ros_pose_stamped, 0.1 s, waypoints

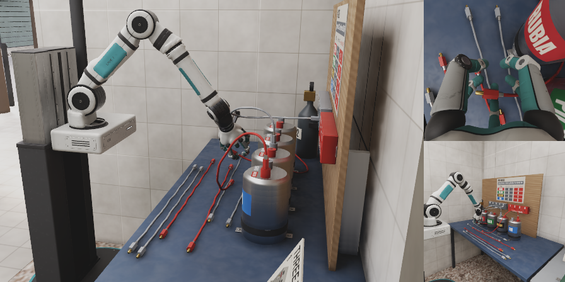R 617 212 98, 24 55 -80, 42 -80 -42, 46, tips 0 -31 147, 29 -10 147, 18 25 147, -18 25 147, -29 -10 146. Base. Camera 868 -1380 635, -21 93 -29, 97 23 0
pose: {position: {x: 0.6166, y: 0.2121, z: 0.0982}, orientation: {x: -0.932, y: -0.176, z: -0.177, w: 0.261}}
gripper: {position: 0.0456}
thumb: {thumb_x: 0.0000, thumb_y: -0.0308, thumb_z: 0.1467}
index: {index_x: 0.0293, index_y: -0.0096, index_z: 0.1465}
middle: {middle_x: 0.0185, middle_y: 0.0251, middle_z: 0.1470}
ring: {ring_x: -0.0179, ring_y: 0.0248, ring_z: 0.1468}
little: {little_x: -0.0288, little_y: -0.0096, little_z: 0.1463}
base: {forward: 0.0000, left: 0.0000, turn_left: 0.000}

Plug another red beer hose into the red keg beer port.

pose: {position: {x: 0.6142, y: 0.2112, z: 0.0960}, orientation: {x: -0.936, y: -0.167, z: -0.173, w: 0.256}}
gripper: {position: 0.0443}
thumb: {thumb_x: 0.0000, thumb_y: -0.0307, thumb_z: 0.1470}
index: {index_x: 0.0292, index_y: -0.0096, index_z: 0.1465}
middle: {middle_x: 0.0175, middle_y: 0.0240, middle_z: 0.1465}
ring: {ring_x: -0.0178, ring_y: 0.0246, ring_z: 0.1467}
little: {little_x: -0.0294, little_y: -0.0100, little_z: 0.1465}
base: {forward: 0.0000, left: -0.0004, turn_left: 0.000}
